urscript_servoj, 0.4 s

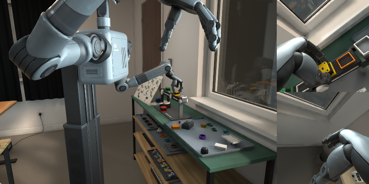R joints -1 81 40 103 -102 95 -165, 454 -443 522, 1 1 -100, 98 -18 0, 96, tips 17 -13 122, 29 106 123, 6 107 125, -18 107 121. L joints -18 25 30 120 25 -80 14, 369 553 197, -5 -3 -100, -85 -52 6, 22, tips 16 -26 123, 25 -64 125, 6 -64 124, -14 -43 56. Torso joints 807. Base. Camera 465 -928 515, -25 94 -21, 97 26 -2
servoj([-0.0096, 1.4147, 0.7057, 1.7963, -1.7840, 1.6580, -2.8832]) # right
rq_move(0) # right
set_thumb([0.017, -0.013, 0.122]) # right
set_index([0.029, 0.106, 0.123]) # right
set_middle([0.006, 0.107, 0.125]) # right
set_ring([-0.018, 0.107, 0.121]) # right
servoj([-0.3225, 0.4286, 0.5279, 2.0962, 0.4403, -1.3991, 0.2395]) # left
rq_move(198) # left
set_thumb([0.016, -0.026, 0.123]) # left
set_index([0.025, -0.064, 0.125]) # left
set_middle([0.006, -0.064, 0.124]) # left
set_ring([-0.014, -0.043, 0.056]) # left
set_torso([0.807])
set_base([0.000, 0.000, 0.0000])

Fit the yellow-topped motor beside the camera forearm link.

servoj([-0.0101, 1.4139, 0.7089, 1.7939, -1.7836, 1.6598, -2.8862]) # right
servoj([-0.3199, 0.4375, 0.5348, 2.1134, 0.4520, -1.4339, 0.2472]) # left
rq_move(237) # left
set_thumb([0.020, -0.061, 0.109]) # left
set_index([0.023, -0.045, 0.118]) # left
set_middle([0.006, -0.049, 0.117]) # left
set_ring([-0.013, -0.043, 0.056]) # left
set_base([0.000, 0.000, -0.0001])
